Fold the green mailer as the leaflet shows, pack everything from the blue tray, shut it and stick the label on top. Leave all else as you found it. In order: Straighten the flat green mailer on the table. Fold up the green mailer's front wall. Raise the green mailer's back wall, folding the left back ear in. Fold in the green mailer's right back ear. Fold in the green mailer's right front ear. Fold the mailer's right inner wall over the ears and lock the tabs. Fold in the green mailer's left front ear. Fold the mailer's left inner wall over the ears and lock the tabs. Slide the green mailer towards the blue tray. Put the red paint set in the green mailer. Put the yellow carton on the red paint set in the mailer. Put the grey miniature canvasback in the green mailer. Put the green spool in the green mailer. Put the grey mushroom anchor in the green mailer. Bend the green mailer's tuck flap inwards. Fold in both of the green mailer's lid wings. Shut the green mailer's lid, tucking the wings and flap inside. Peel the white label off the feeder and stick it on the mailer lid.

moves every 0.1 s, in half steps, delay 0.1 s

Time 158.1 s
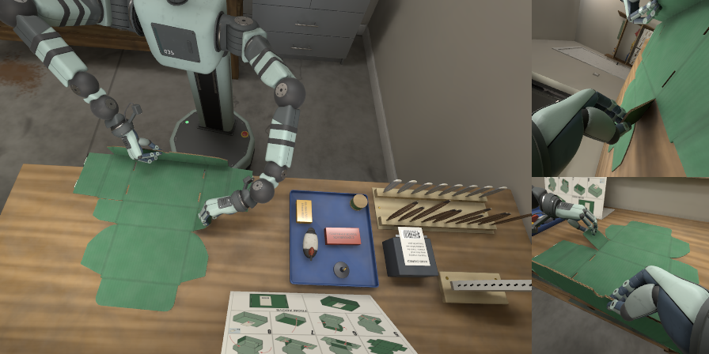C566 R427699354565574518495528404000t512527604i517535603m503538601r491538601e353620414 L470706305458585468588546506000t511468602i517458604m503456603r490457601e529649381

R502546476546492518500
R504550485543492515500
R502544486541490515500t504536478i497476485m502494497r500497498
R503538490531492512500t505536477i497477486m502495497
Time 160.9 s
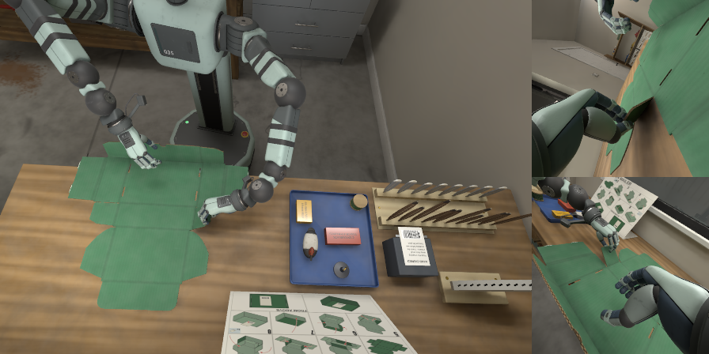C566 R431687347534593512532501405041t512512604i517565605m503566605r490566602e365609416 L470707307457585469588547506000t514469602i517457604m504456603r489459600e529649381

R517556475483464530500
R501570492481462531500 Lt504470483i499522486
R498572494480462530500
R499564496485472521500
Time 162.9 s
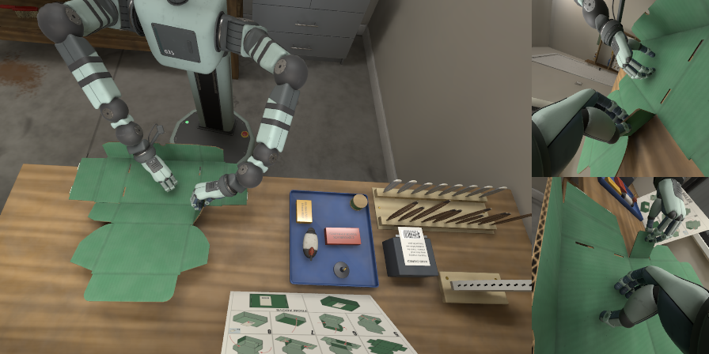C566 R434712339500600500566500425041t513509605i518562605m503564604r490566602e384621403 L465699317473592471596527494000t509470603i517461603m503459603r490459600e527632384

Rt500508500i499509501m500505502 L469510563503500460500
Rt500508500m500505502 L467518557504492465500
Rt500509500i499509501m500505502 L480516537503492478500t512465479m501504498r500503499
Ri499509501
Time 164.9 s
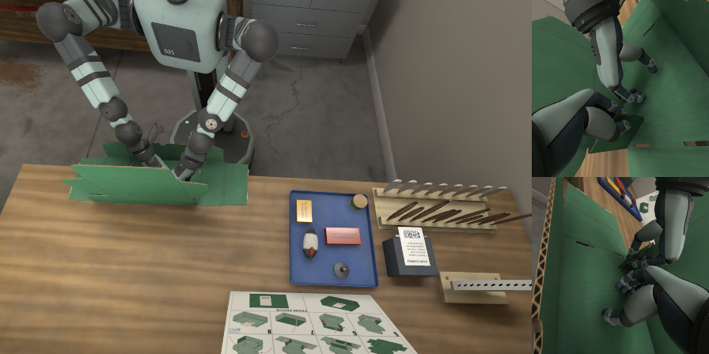C566 R434712340501600499566498425040t513513604i518566605m504566605r490566602e383621403 L449706331510598483587500549000t513468603i517458605m504458603r490459600e506613387

R496532501t499508499i500508500m499504501r500502500 L494506502
R488514501t499504500i500512499m499508501r500505500e492506496 L495516504
R480490500t498499501i500516499m499513501r500509500e484492505 L496526505502500503500i498526483m500504499r501502500
R456476500499498498500t499491501i500515499m499513501 L499526506501500504500
R432470503495494494500t501489500i500501500m500507500 L500522507t504466478i498522486m500507496
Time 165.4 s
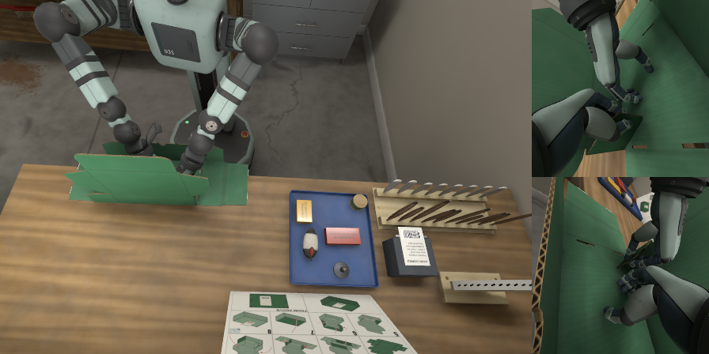C566 R433712340501600500566499425042t512517604i518573605m504570605r490569602e381621403 L449708331509598483587500549000t514467603i517458605m504459603r490460600e506614386

R414478504494492492500t501491500i500494501m500499500
R405486503494490492500m501495499 L499522506
R401488501494488492500
R403488500493488490500i500498500
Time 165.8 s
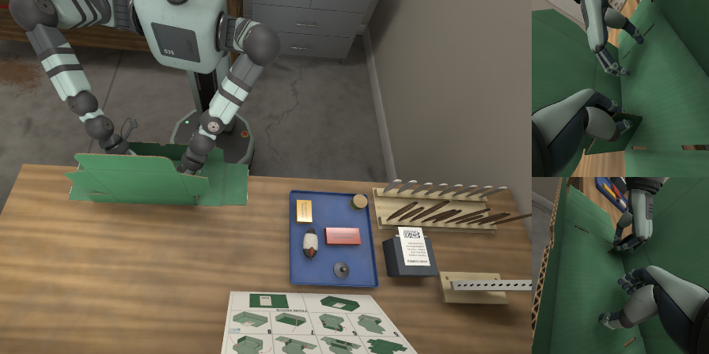C566 R418707340505600496570494429059t512506605i518577605m503578606r490575602e367618408 L449708331507598482587503549000t514467602i517458605m503459603r490460601e507614386

R403488500493488490500m500499500
R403488500493488490500
R404490501493488490500
R403490500493490490500
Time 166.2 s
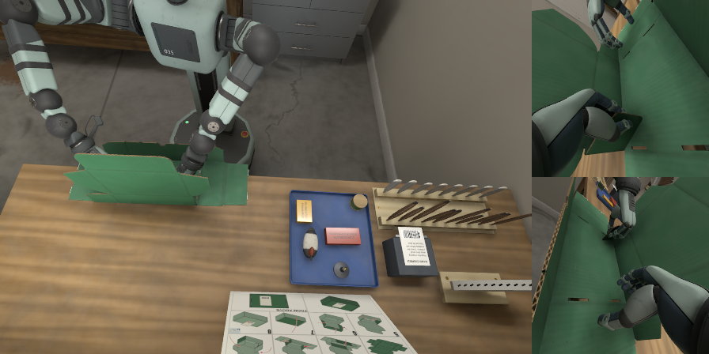C566 R394704340513599491576484437058t512504605i518574605m504575605r490575602e352621415 L449708331507598482587503550000t514467602i517458605m503459603r490460601e507614386

R408490493493490490500
R414492484491490492500
R428502459492494489500
R445510432489498486500
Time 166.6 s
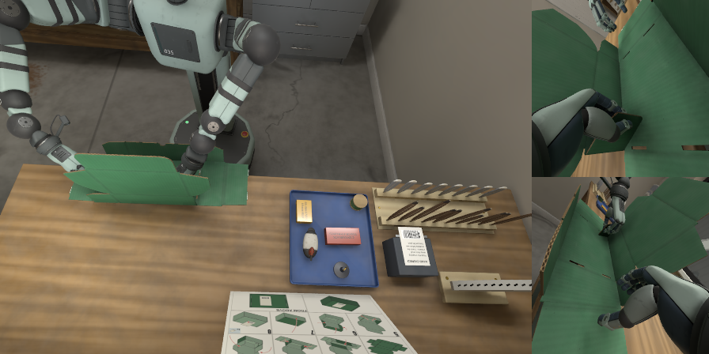C566 R374701339520597486579475444058t512504605i518574605m504574605r490575602e341628419 L449708331507598482587503550000t513467602i517458605m503459603r490460601e507614386

R470518415492500489500
R494518410
R526514434498502497500
R549508466
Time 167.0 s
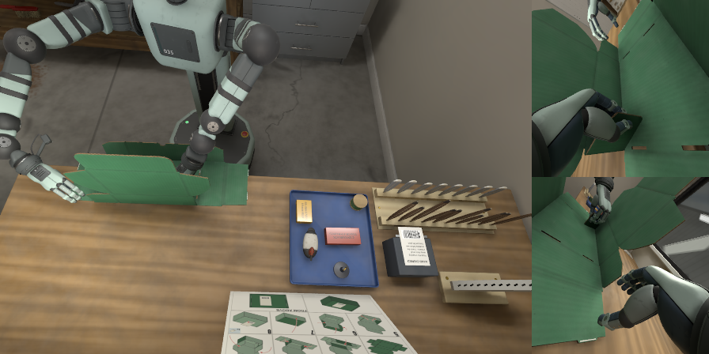C566 R367704322528594481578467447058t512504605i518574605m504574605r490575602e345649409 L449708331507598482587503550000t513467602i517458605m503459602r490460601e507614386

R554502492
R547502513
R526500535501500502500e478454524
R503498558502500503500e466444538
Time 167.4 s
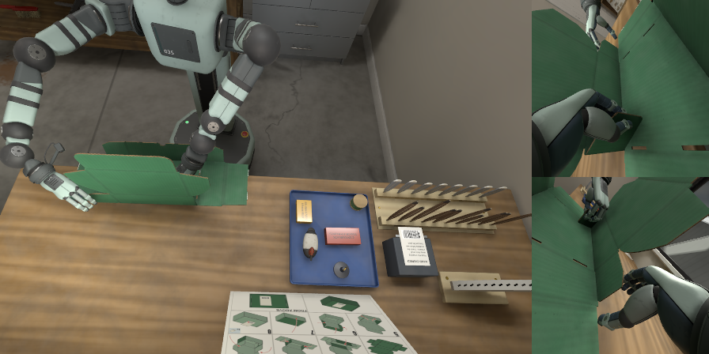C566 R377705319528594480577466447058t512504605i518574605m504574605r490575602e348648407 L449708331507598482587503550000t513467602i517458605m503459602r490460601e507614386

R502498570504500505500e468440541
R518500571504500505500
R540500560504500505500
R554498550504500505500
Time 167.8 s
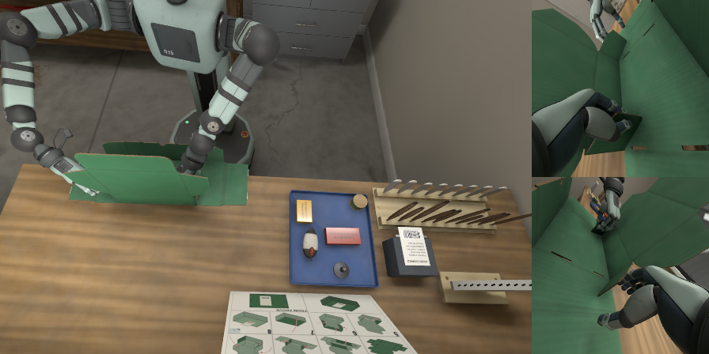C566 R379705333525595482578469446058t512504605i517575605m504574605r490575602e342635415 L449708331507598482587503550000t513467602i517458605m503459602r490460601e507614386

R565498531504502505500
R572498514504504505500
R578500497504508505500i502504500
R581498482504510505500i502505500
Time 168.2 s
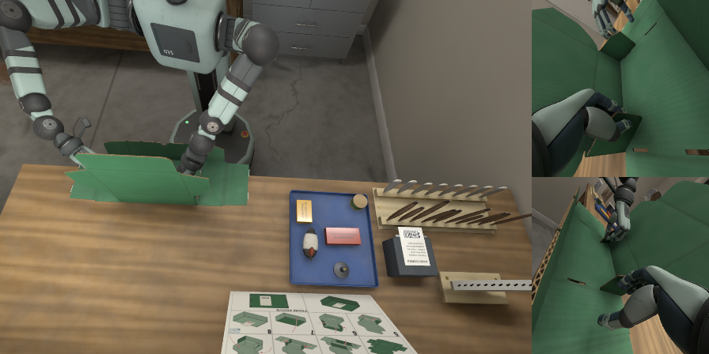C566 R389705340522596483577472443056t512504605i516570605m503574605r490575602e345627417 L449708331507598482587503550000t513467602i517457605m503459602r490460601e507614386

R574498465504512505500m501504500
R560498450504514505500m501505500
R534500462502510503500m500501500
R512498486i499500500r499503500
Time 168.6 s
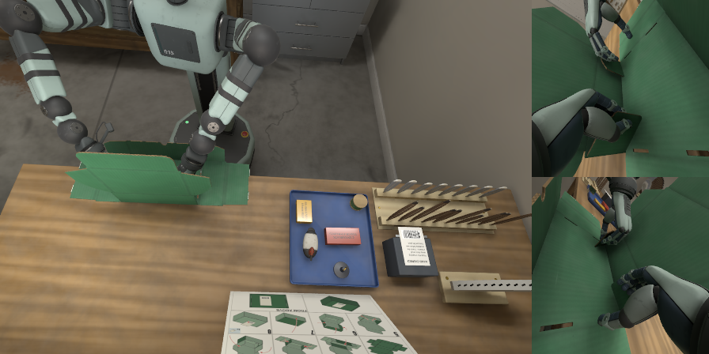C566 R406705334517597484572477435058t512504605i518575605m503575605r490573602e355625410 L449708331507598482587503550000t514466602i517457605m503459602r491461600e507614386

R495478506500498500500
R484454519499494498500r499505500 L502518509505502496500
R478442524498494497500 L502506506507502492500
R476440525499492498500 L500494503509502488500
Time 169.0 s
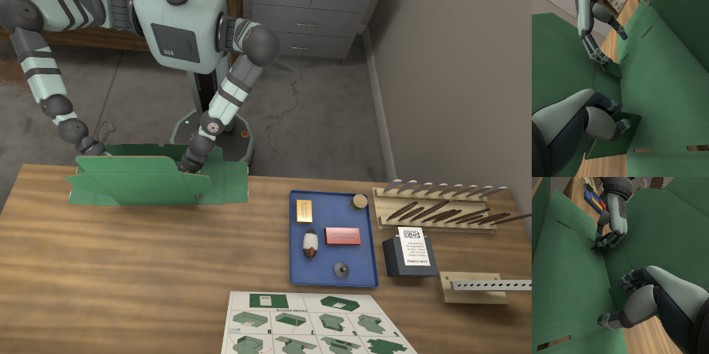C566 R406700334517597484572477435058t512504605i517575605m503575605r489575602e355622411 L449708331507598482587503550000t514466602i517456605m503459602r491461600e507614386

R485458516 L497492500506502491500
Rr500499500
Rr500498500 L498500504502500499500t504468479i498524486r500502499
R501500502
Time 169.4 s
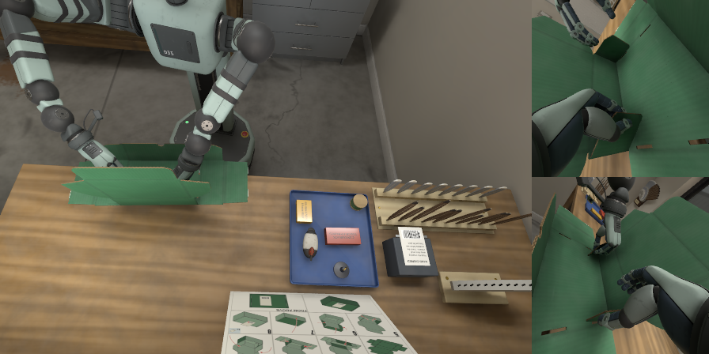C566 R403691337519597484574476438058t512504605i517575605m503575605r489577602e352617417 L449707330513598486587496549000t514466602i518456605m503459603r490460601e504612387

R500500503499500498500
hold
hold
hold
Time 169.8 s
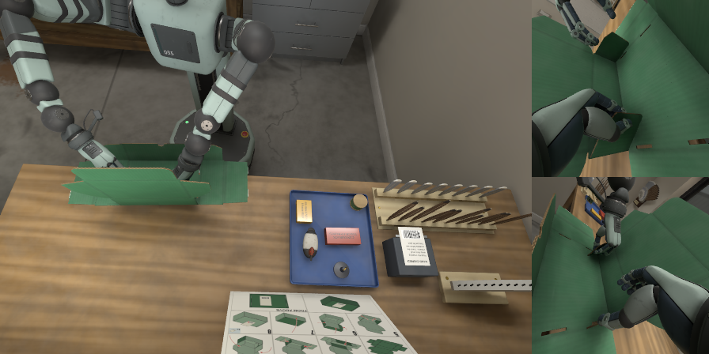C566 R403691337519597484574475438058t512504605i517575605m503575605r489575602e352617417 L449707330513598486587495549000t514466602i517456605m503459603r490461601e503612387

R472494526501478502500 L499506506498500501500
R442488553504454505500 L500512507498498504500
R427484563502446506500 L500516507498496504500
R428484561502446506500 L502518506498496504500e512518489
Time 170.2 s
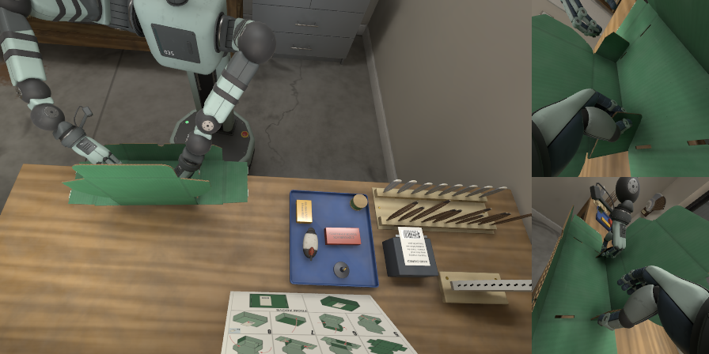C566 R397690342520597488584477451058t512504605i517575605m503575605r489575602e349617420 L449707331511598485587497550000t514466602i517456605m503459603r490461600e504613387

R430486559504444505500 L504520505498496504500
R435490560504448505500 L505524506501498504500
R449506570502462503500 L505526506
R468520581502478503500 L506526508503500500500
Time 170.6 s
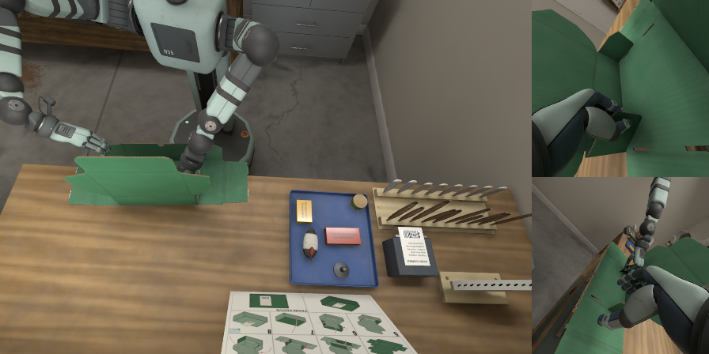C566 R382687356518598497597481487058t512504605i517575605m503575605r489575602e344618424 L449708331508598483585502552000t514466602i517456605m503459603r490461600e507614386

R480530587e482478546 L506526508
R489540583
R496560548
R499576506
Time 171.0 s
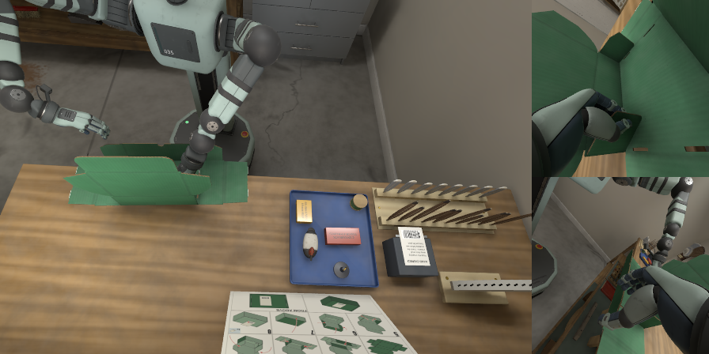C566 R377694374517598499598483496058t512504605i517575605m503575605r489575602e340614433 L449708331507598482585503552000t514466602i517456605m503458603r490460600e507615386

R495574474
R488554454
R487520442
R491490434
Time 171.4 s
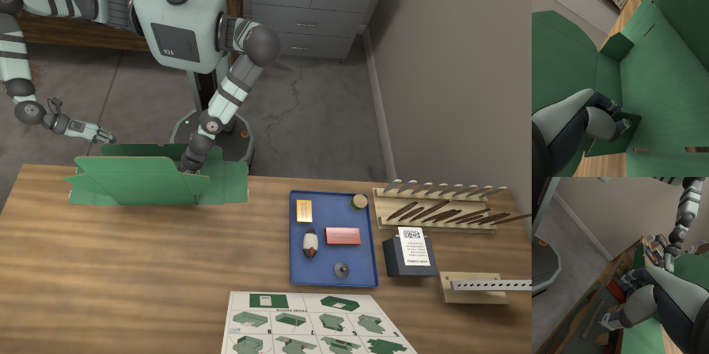C566 R376707372517598499598483496058t512504605i517575605m503575605r489575602e340622424 L449708331507598482585503552000t514466602i517456605m503459603r490461600e507615386

R507478432
R526478434
R544480442
R560484456
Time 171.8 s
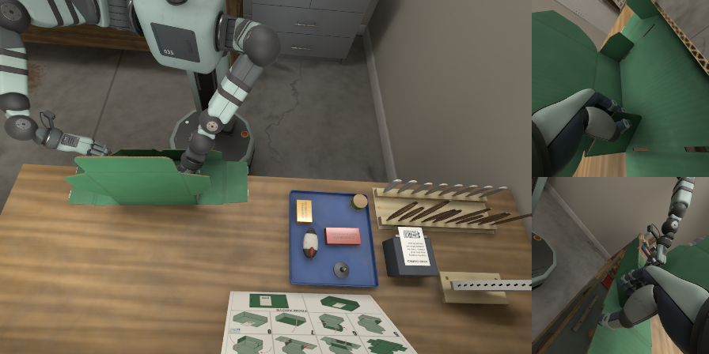C566 R376705357517599500598483496058t512504605i517575605m503575605r490574602e343629417 L449708331507598482585503552000t514466602i517456605m503458603r490460600e507615386

R569488476
R572490494
R572496514
R568504532
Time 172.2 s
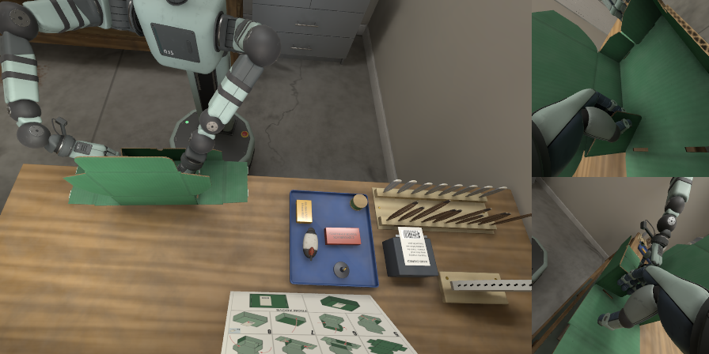C566 R388703351517599500598483496058t512504605i517575605m503574605r489575602e349628412 L449708331507598482585503552000t514466602i517456605m503459603r490461600e507614386

R554512542i501501500
R540516545
R521508529
R504494509
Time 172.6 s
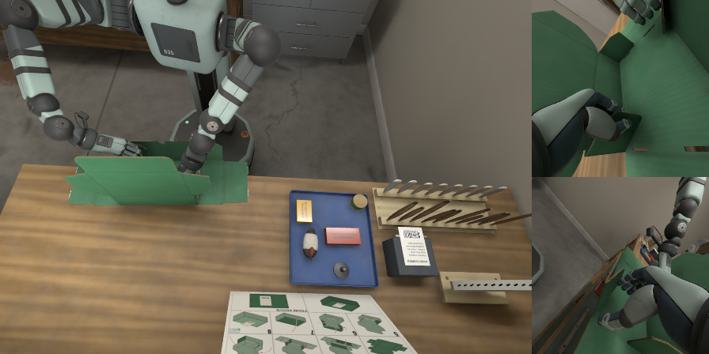C566 R402704359517598499598483496057t512504605i517574606m503574605r489575602e352623413 L449708331507598482585503552000t514466602i517456605m503458603r490460600e507615386

R491468502
R486442501 L505524506505500496500
R481432501i500501499 L505514504507500492500
R474436502500500497500 L503504500509500488500
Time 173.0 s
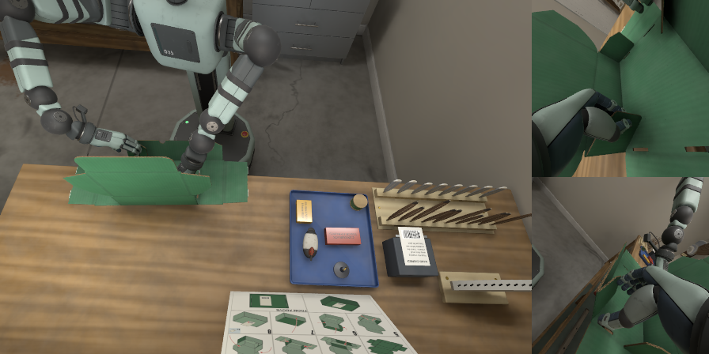C566 R402700360517598499598483496058t512504605i518575606m503574605r489575602e351619417 L449708331507598482585503552000t514466602i517456605m503458603r490460600e507614386

R451458494499504486500 L500500497507500490500
R428482486497510475500i500500501 L500498497
R411500484498514467500i500499501
R411508484497514465500
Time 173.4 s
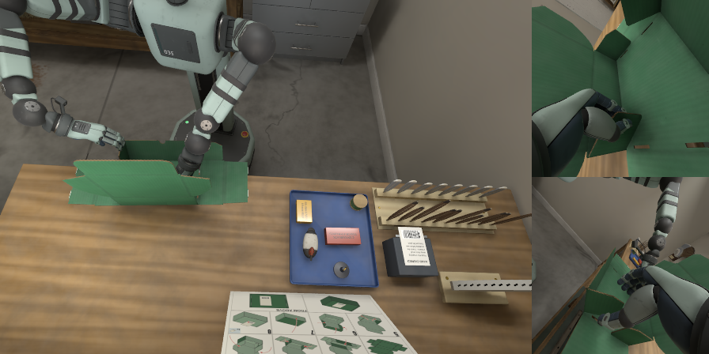C566 R393689359524597498597476494058t512504605i518575605m503574605r489575602e343620423 L449707331513598487585496552000t514466602i517456605m503458603r490460601e504613387

R441508491499508478500 L502502503
R480502500500502493500
R503498500
hold
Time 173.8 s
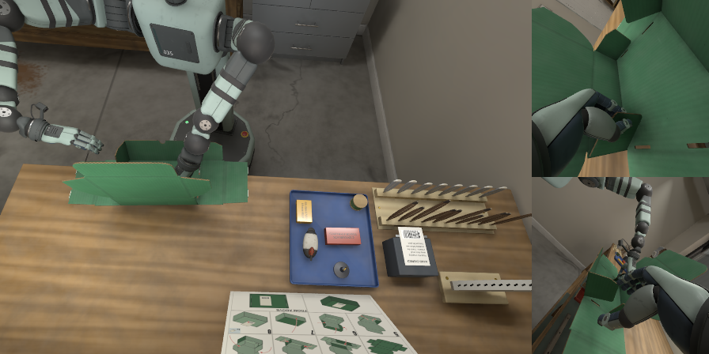C566 R378690356542590494590457487058t512504605i518575606m503574605r489575602e333632426 L449707330513598487585496552000t514466602i517456605m503458603r490460601e504613387

hold
hold
hold
R504500502
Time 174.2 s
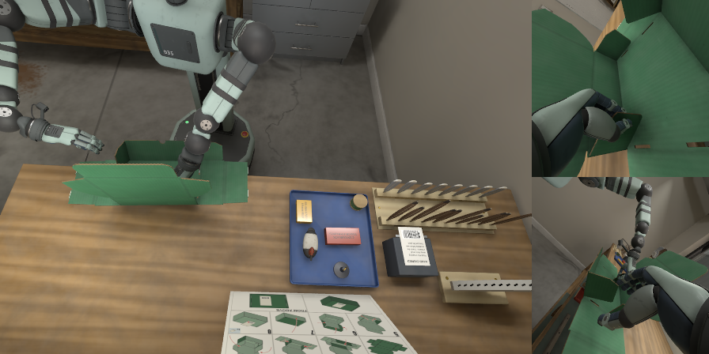C566 R378690356542591494590458487058t512504605i518575606m503574605r489575602e334632426 L449707330513598487585496552000t514466602i517456605m503458603r490460601e504613387

hold
R504500502
hold
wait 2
Re495508504
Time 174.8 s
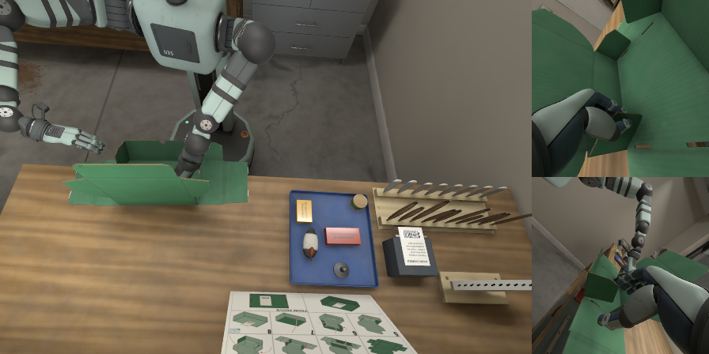C566 R379690356542591494590458487058t512504605i518575606m503574605r489575602e334632426 L449707330513598487585496552000t514466602i517456605m503458603r490460601e504613387

hold
Re494510505
R510506517500502500500 L501506502
R530518550500504500500 L502510503498500501500
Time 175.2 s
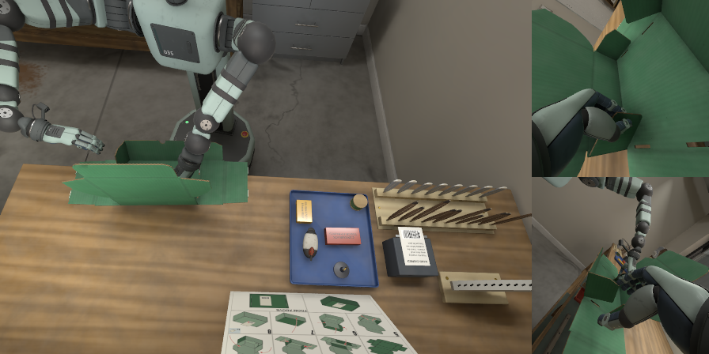C566 R379690356542591494590458487058t512504605i518575606m503574605r489575602e332633427 L449707330513598487585496552000t514466602i517456605m503458603r490460601e504613387

R544528577498506501500e482476543 L505514506498500504500
R549530586498506501500 L505516506498500504500
R549532586500506500500 L504518505498500504500
R547532584500506500500 L505524506499500506500
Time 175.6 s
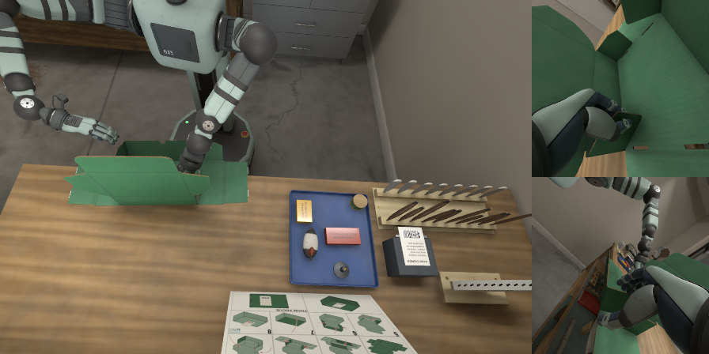C566 R387695370542591492589458484058t512504605i518575606m503574605r489575602e329629436 L449708331511598485585499552000t514466602i517456605m503458603r490461600e505613386

R540540558 L505526506
R525556504
R510554460503500500500 L504526505
R504524445
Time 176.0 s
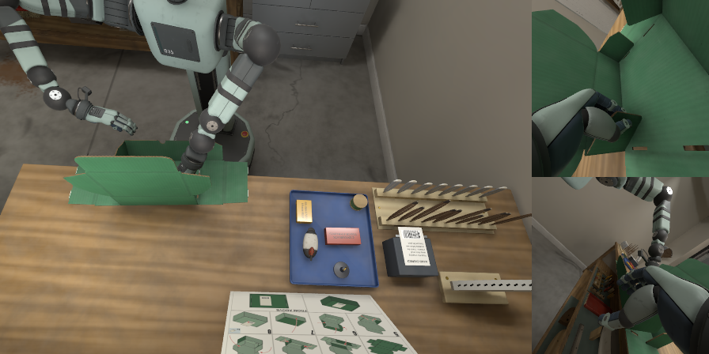C566 R395705381541591490589458482058t512504605i518575606m503574605r489575602e328629437 L449708331508598482585503553000t514466602i517456605m503458603r490460601e507614386

R504492448
R503474450
R503474463
R501486484
